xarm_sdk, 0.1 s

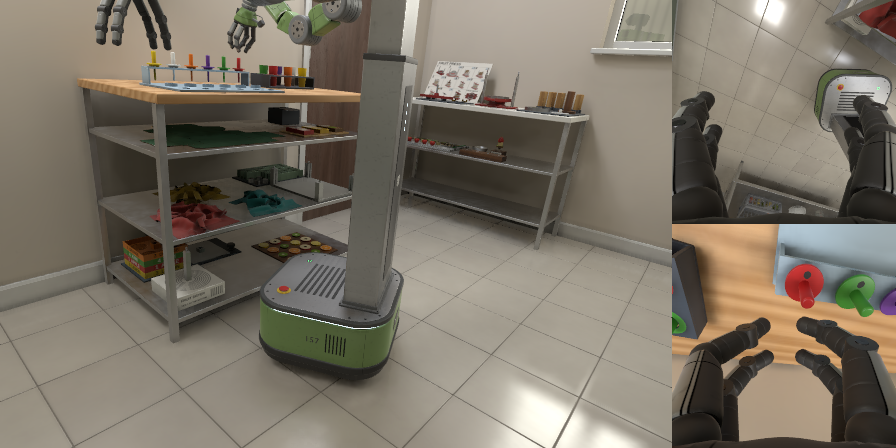R 574 -364 1014, 33 -9 -94, 24 97 -1, 24, tips 18 -20 147, 18 20 146, -18 19 146, -18 -19 146. L 333 505 987, 0 0 -100, 0 -100 0, 126, tips 18 74 147, 18 -74 147, -18 -74 147, -18 74 147. Base. Camera -342 1299 962, 25 -91 -34, -95 -29 7
right.set_servo_cartesian([573.7, -363.7, 1014.4, -179.6, 20.1, 166.0])
right.set_gripper_position(161)
right.move_thumb(18.3, -20.0, 147.2)
right.move_index(18.4, 19.9, 146.4)
right.move_middle(-18.4, 19.3, 146.3)
right.move_ring(-18.4, -19.1, 146.4)
left.set_servo_cartesian([332.8, 504.6, 986.7, 180.0, 0.1, 0.0])
left.set_gripper_position(850)
left.move_thumb(18.4, 74.0, 146.6)
left.move_index(18.4, -74.1, 146.5)
left.move_middle(-18.4, -74.1, 146.5)
left.move_ring(-18.4, 74.1, 146.5)
base.move(0.0, 0.0, 0.0)

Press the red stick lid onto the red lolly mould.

right.set_servo_cartesian([576.3, -339.7, 1004.3, -179.9, 19.9, 166.1])
right.set_gripper_position(159)
right.move_thumb(18.3, -20.3, 147.1)
right.move_index(18.4, 20.1, 146.3)
right.move_middle(-18.4, 19.2, 146.3)
right.move_ring(-18.4, -19.0, 146.5)
left.set_servo_cartesian([332.9, 504.6, 986.7, 180.0, 0.1, 0.0])
base.move(-0.2, 0.0, 0.0)
